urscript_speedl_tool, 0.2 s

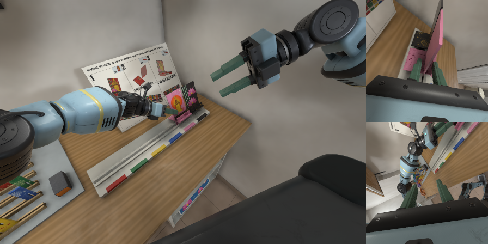R 93 183 298, -83 55 -8, 54 83 8, 48. L -45 420 456, 74 53 40, 64 -41 -65, 26. Base. Camera 506, 0 73 68, 100 0 0

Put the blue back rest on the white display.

speedl(in_tool([0.000, 0.000, 0.000, 0.00, 0.00, 0.00]), a=5) # right
rq_move(143) # right
speedl(in_tool([0.005, 0.002, -0.136, 0.00, 0.00, 0.00]), a=5) # left
rq_move(194) # left
set_base([0.000, 0.000, 0.00])
